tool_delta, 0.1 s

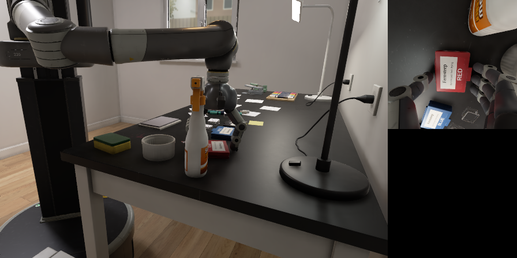R 64 239 663, -1 100 0, -100 -1 2, 90, tips 0 -58 176, 30 55 178, 0 55 178, -30 57 178. Camera 262, 1 29 96, 100 -2 0

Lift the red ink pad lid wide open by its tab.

R500500501500500500478t500512500i500488500m500488500r500488500
